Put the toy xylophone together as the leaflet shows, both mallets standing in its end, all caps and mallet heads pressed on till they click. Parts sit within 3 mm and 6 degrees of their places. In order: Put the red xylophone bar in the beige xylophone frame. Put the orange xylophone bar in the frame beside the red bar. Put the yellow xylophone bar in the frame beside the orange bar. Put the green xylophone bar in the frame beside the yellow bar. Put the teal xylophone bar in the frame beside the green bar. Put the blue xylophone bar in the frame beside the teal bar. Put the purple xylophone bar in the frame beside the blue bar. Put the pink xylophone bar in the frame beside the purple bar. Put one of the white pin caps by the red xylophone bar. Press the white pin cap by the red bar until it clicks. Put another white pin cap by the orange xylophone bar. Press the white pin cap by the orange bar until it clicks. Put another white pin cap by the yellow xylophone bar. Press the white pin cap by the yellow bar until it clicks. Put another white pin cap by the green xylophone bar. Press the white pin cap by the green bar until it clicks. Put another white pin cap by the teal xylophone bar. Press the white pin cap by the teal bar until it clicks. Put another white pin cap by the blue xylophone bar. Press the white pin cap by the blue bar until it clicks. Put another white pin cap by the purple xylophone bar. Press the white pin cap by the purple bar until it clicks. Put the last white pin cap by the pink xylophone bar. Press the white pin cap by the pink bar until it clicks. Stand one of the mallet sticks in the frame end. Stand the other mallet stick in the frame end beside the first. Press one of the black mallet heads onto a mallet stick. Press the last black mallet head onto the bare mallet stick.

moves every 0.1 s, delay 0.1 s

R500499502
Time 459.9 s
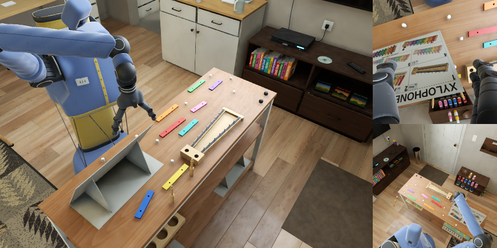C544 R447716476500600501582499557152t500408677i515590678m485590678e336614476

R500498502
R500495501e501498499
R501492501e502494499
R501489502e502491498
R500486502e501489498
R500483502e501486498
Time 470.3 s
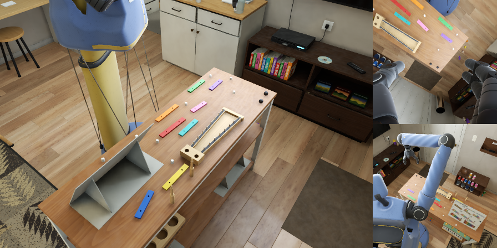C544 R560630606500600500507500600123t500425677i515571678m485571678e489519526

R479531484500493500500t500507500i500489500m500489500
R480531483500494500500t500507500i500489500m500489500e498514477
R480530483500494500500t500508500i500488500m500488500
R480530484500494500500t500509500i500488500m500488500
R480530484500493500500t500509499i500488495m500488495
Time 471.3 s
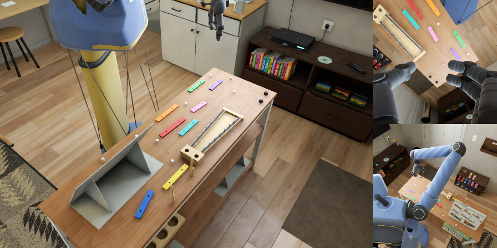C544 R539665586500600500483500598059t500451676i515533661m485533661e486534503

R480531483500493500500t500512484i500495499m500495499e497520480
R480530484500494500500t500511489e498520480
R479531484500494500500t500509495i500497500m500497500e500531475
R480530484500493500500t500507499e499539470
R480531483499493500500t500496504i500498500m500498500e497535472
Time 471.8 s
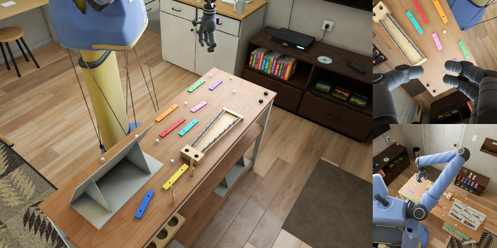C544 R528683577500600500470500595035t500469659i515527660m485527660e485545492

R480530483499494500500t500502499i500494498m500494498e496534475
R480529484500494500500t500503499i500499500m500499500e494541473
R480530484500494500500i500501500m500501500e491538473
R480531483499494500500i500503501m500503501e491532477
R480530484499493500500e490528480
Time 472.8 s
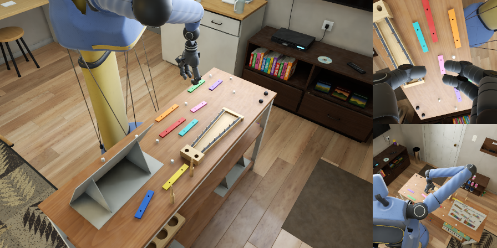C544 R508718556499600500448500585031t500473659i515526660m485526660e477584467

R479530484500493500500e472542476
R479530483500494500500
R480530483500494500500
R480530484499494500500e470532482
R481531484499494499500e467538483
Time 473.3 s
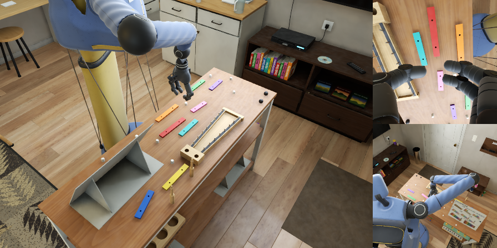C544 R497735546499600500437499578031t500473659i515526660m485526660e465601457

R481531484500493499500e466531484
R482531485500493500500
R483532486500494500500
R485531489500495500500e472527491
R488528491500495499500e472527492
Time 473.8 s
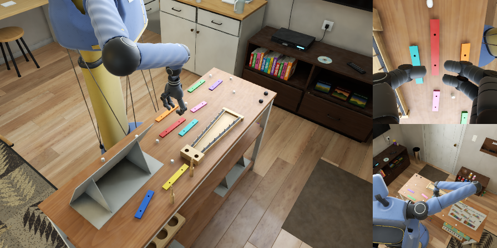C544 R488754537499600500429499570031t500473659i515526660m485526660e452617450

R491523494500496499500e477524495
R495517497500498499500e482520497
R497509499e487512498
Re492503499
hold
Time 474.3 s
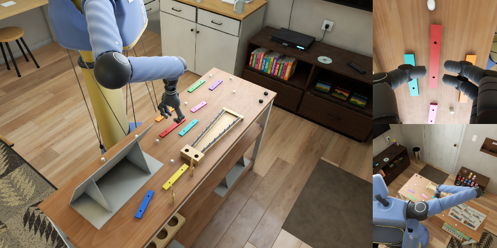C544 R485764534500600500425500566031t500473659i515526660m485526660e444628448

hold
R499499502500499500500
hold
R500505502
R500515503
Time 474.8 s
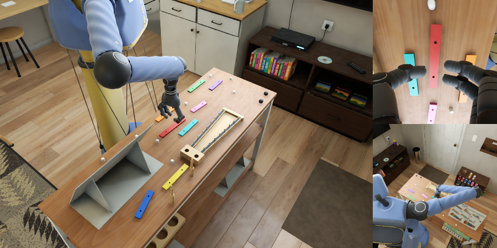C544 R485764534500600500425500566031t500473659i515526660m485526660e444628448

R500525503500499500500
R501531504
R501528504
R499519502
R499509501
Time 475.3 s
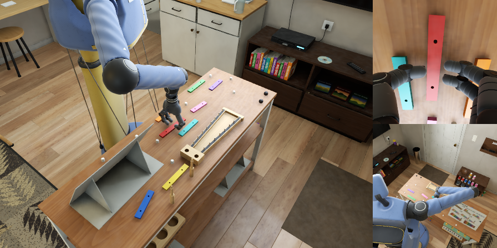C544 R486778536499600500424499565031t500473659i515526660m485526660e449635450

R499502501
hold
hold
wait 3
R500497503
hold
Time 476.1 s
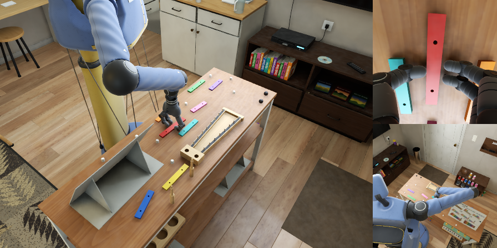C544 R485780536500600500424500565031t500473659i515526660m485526660e448637451

hold
hold
Rt500506500i500495500m500495500
hold
Ri500495500m500495500
Rt500503500i500495500m500495500
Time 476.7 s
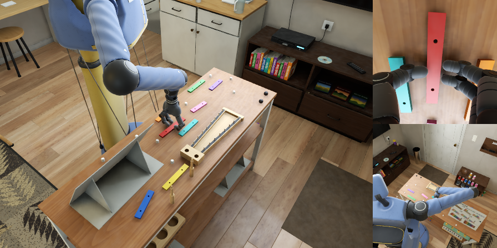C544 R486780536500600500424500565023t500477659i515523660m485523660e449637451

Rt500497500i500499500m500499500
R499499501t500500498i500499499m500499499
Rt500502498i500498499m500499499
Rt500503499i500497499m500497499
Rt500503499
Rt500504499i500496499m500496499
R499497501t500505498
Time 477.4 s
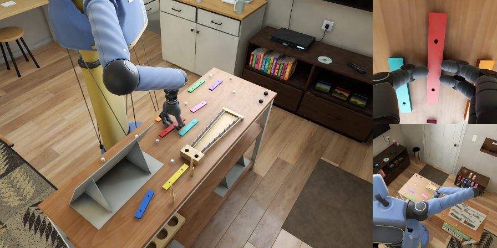C544 R485780536500600500424500565021t500477658i515520660m485520660e449637451

R499494501i500495498m500495498
R502488503499501500500t500506497
R508479506499505500500e506489499
R516475510500509500500e511489502
R523479514500514500500e520492506
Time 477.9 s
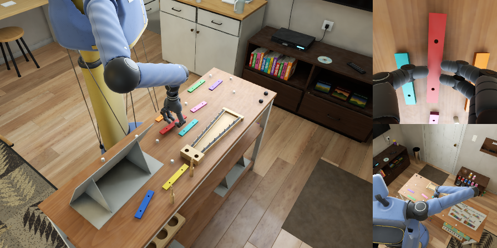C544 R488773537500600500428500569020t500477659i515520660m485520660e450635451

R527485517500517500500e528495511
R531488518499518500500
R531490518499518500500
R531492519500518500500
R532492518500518500500
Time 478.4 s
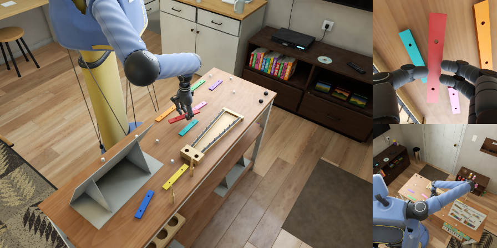C544 R504767546500600500454500589020t500477659i515520660m485520660e466632457

R532492516500518500500
R533492514500518499500e523496513
R534493513500518499500
R535492511500518499500
R534492509500517500500
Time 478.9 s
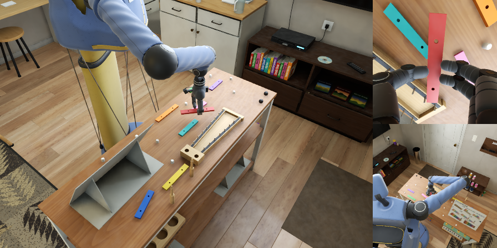C544 R523763554500600500487500599020t500477659i515520660m485520660e481631465

R534492506500518500500
R535493504499518499500
R535493503499518499500e516496511
R536492501500518499500
R536492499500518499500
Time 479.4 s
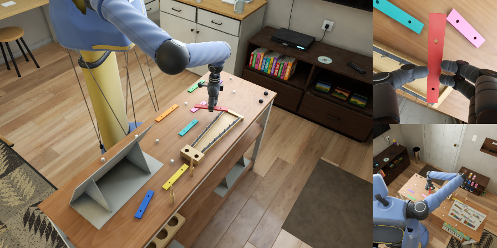C544 R542760556500600500521500598020t500477659i515520660m485520660e491630473

R536494498500518499500
R535496498500518499500
R535498499500517499500
R531503499499516500500e515504514
R523509500499512500500e513507513
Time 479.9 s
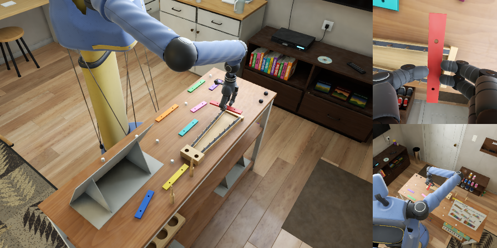C544 R562759555500600500553500585020t500477659i515520660m485520660e497631478

R513509500500507499500e506508507
R504504501
hold
hold
R499499501
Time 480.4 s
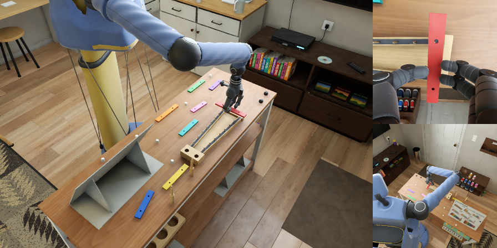C544 R567762555500600500560500580020t500477659i515520660m485520660e501633482

R500500500
R501502498
R501503497
hold
R499500501
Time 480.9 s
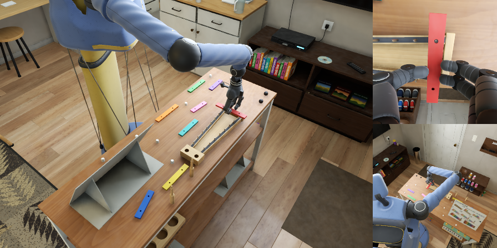C544 R568764553500600500560500580020t500477659i515520660m485520660e501634482

R499501502
R499503501
R499503501
R499504501
R499506501
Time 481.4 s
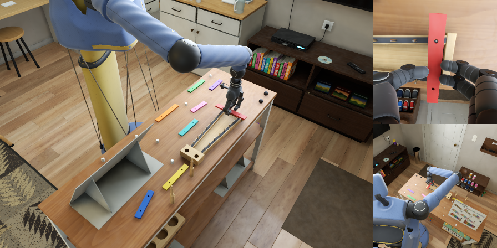C544 R568765554500600500560500580020t500477659i515520660m485520660e501635482

R499508501
R499509501
R499508501
R499506501
R499503501
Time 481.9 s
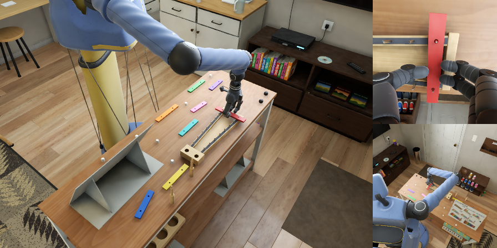C544 R568771554500600500560500580020t500477659i515520660m485520660e501638483

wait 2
R499499501t500504498i500497499m500497499
R499498501t500501500i500499500m500499500
R499497501t500498500i500501500m500501500
R500496501t500497500i500503500m500503500
R500493501t500495500i500505500m500505500
R498489501i500506500m500505500
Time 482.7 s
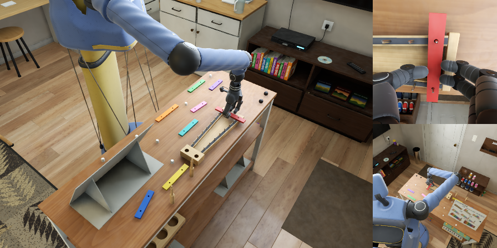C544 R568771554500600500560500580023t500475659i515521660m485521660e501638483

R491482502499496500500t500498500i500504500m500504500e498490496
R484477503500491500500e496484493
R473481506500486501500
R465488506500483501500
R461494506500482501500
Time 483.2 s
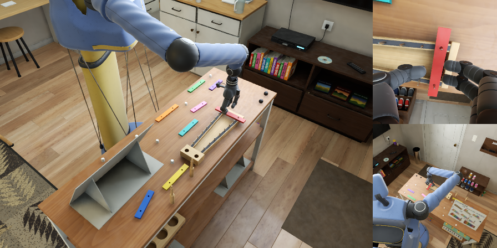C544 R561762554500600500550500587032t500472659i515526660m485526660e498632479

R461497507500482501500
R461500507500482500500t500501500e487500490
R461501507500481501500e488498490
R461500506500482501500e488500491
R461500507500482501500e487500489
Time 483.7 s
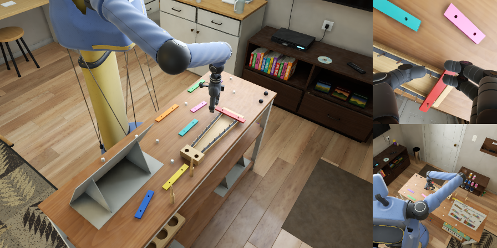C544 R540761557500600500517500599031t500472659i515526660m485526660e491631473

R460500507500481501500
R461500506500482501500
R461501506500482501500
R461501507500482500500
R461500507500482500500e489502493
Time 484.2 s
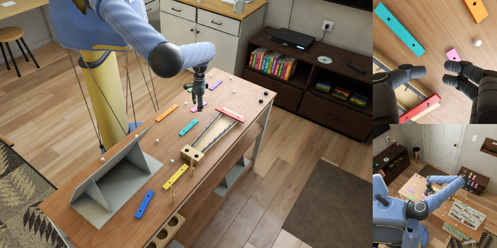C544 R519762560500600500482500598031t500473659i515526660m485526660e485632469

R461500507500482501500e490502493
R461500507500482501500e490504494
R461501507500482501500e490506494
R461502506500482501500e490507495
R461503506500482500500e488509494
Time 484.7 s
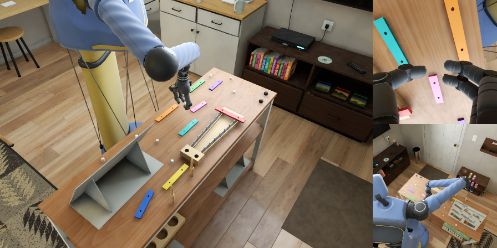C544 R497763563500600500449500586031t500473659i515526660m485526660e481634466

R461506506500481500500e489512496
R463509506500482501500
R473513505500487501500
R482515504500491500500
R492509503500495500500
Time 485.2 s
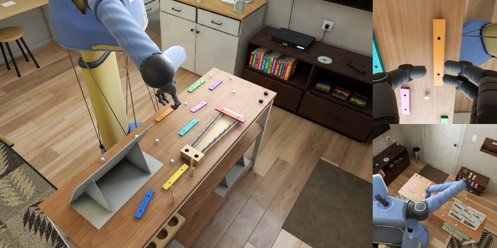C544 R478768565500600500425500566031t500473659i515526660m485526660e478641465

R497502502
hold
hold
R498510500
R496522499
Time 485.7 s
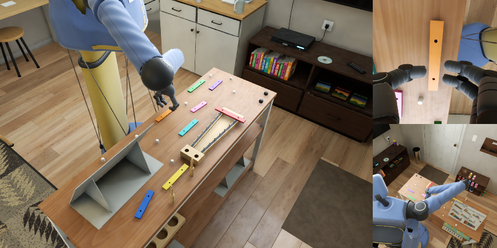C544 R476771566500600500422500562031t500473659i515526660m485526660e477644466

R497522499500499500500
R499515500e494506499
R499506502e496501498
hold
hold
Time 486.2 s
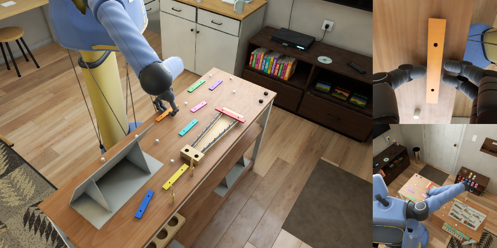C544 R476780565500600500421500561031t500473659i515526660m485526660e476649466

hold
Rt500504500i500496500m500496500
Rt500505500i500495500m500495500
R500499501i500495500m500495500
Rt500503500i500495500m500495500
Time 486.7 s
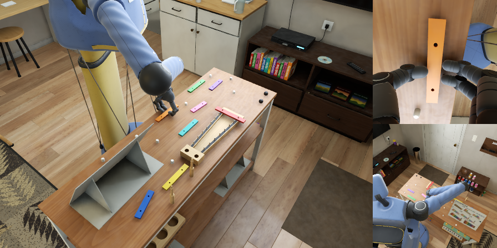C544 R476780565500600500421500562024t500477659i515522660m485522660e475649466

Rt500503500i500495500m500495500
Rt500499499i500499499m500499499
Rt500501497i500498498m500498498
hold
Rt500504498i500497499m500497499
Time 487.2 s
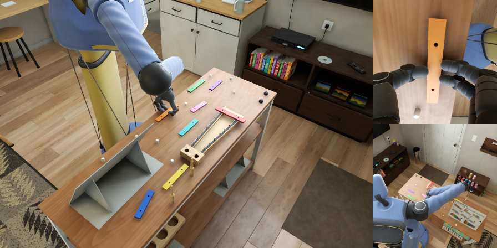C544 R476780565500600500421500562021t500476658i515520660m485520660e475649466

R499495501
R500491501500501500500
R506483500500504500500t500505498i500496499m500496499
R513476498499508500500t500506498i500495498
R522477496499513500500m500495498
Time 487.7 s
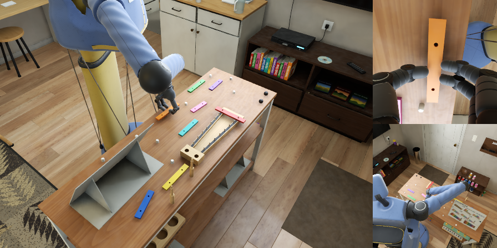C544 R478775565500600500424500565020t500477658i515520660m485520660e475646465

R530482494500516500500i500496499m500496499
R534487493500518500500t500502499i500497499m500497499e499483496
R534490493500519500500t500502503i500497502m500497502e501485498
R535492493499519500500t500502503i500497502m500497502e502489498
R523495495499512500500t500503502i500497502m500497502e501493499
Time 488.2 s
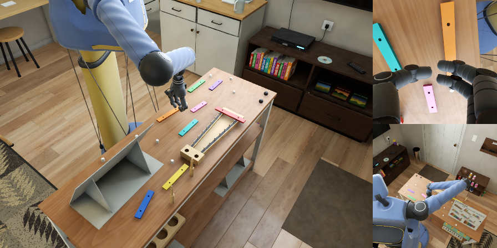C544 R495767561500600500449500586007t500484658i515513659m485514660e477637464

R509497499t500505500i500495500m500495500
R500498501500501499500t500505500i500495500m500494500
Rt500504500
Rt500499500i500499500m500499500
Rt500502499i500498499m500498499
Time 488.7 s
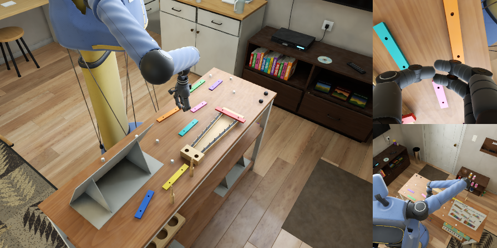C544 R499766560500600500455500590000t500489659i515507660m485507660e478635464

R497495502500498500500t500500499i500500499m500500499
R492490503500495500500t500494500i500508500m500508500
R483490504500491500500t500485502i500516501m500517501
R471497506500488500500t500484502i500518500m500518500
R466505507500487500500t500489501i500512500m500512500
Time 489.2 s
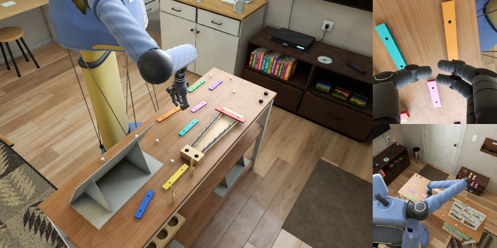C544 R494763561500600500447500585015t500480659i515517660m485517660e477634463

R465510508500486500500t500495500e493512499
R472513507499488500500t500498499
R484513505500493500500t500500499
R492509503500496501500
R496504501
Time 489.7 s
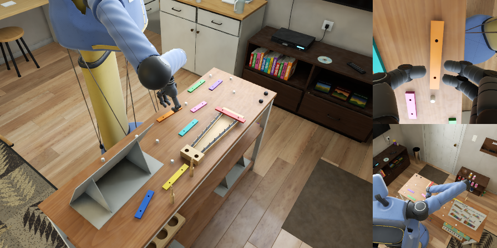C544 R480770563500600500431500572031t500472659i515526660m485526660e475641464

hold
hold
hold
R499510501
R498522501
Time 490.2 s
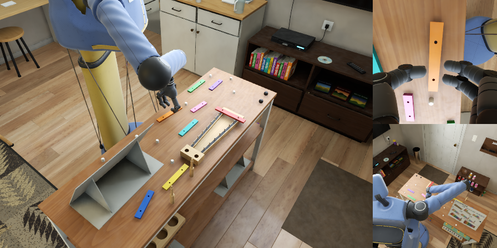C544 R480771563500600500430500572031t500473659i515526660m485526660e475642464

R498521502
R499514501500499499500
R499507501
hold
hold
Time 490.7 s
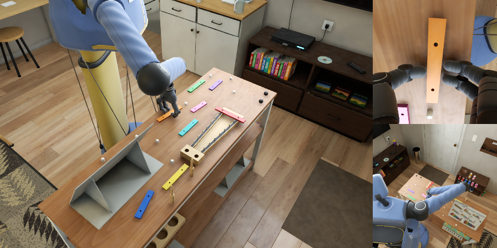C544 R480780563500600500430500571031t500473659i515526660m485526660e474648465

R499498502
Rt500505500i500496500m500496500
Ri500495500m500495500
Rt500505500i500495500m500495500
Rt500503500i500495500m500495500
Rt500503500i500495500m500495500
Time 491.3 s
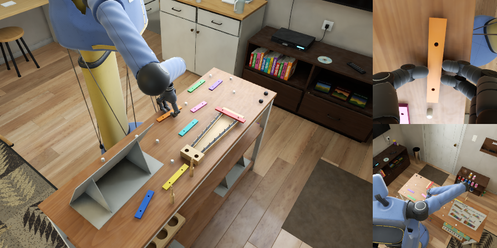C544 R479780563500600500430500571022t500477659i515522660m485521660e474648465

Rt500499499i500499500m500499499
Rt500501498i500498499m500498499
Rt500504497i500497498m500497498
Rt500505497
R499496501t500506497i500496498m500495498
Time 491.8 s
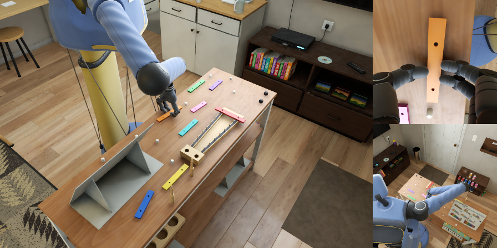C544 R479780563500600500430500571021t500477659i515520660m485520660e474648465

R500491501500501500500i500495498
R507482499500504500500e499485496
R514475498500508500500e501479496
R524476496500513500500e501478496
R531482494499517500500
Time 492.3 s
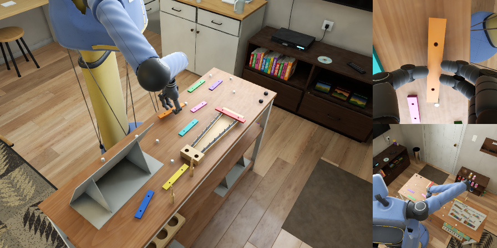C544 R484772562500600500436500577020t500477659i515520660m485520660e475643464

R536487493499519500500
R537490493500519500500
R537491492500519500500
R536492492500518500500e502490499
R537493492499518499500e506491502
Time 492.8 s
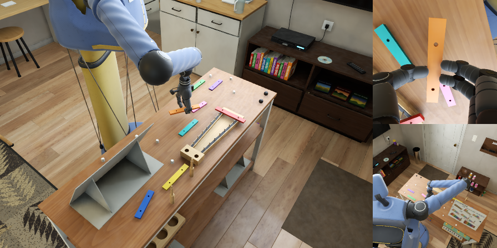C544 R504766558500600500468500595020t500477659i515520660m485520660e477636464

R537492493499518499500e506492502
R537492493500519500500e504494501
R537492493500519499500e506495504
R536493492499518499500
R537493492499518499500
